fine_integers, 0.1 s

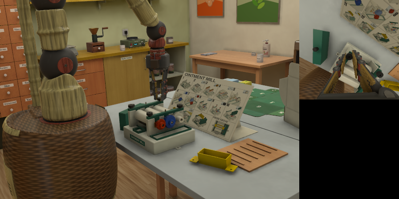R 458 57 872, 0 0 -100, 65 -76 0, 21. Base. Camera -219 -1152 1254, 44 85 -28, 88 -47 -6
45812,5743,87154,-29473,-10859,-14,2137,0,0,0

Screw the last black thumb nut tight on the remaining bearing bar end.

45842,5745,87310,-30707,-6654,3,3635,7,-4,-1
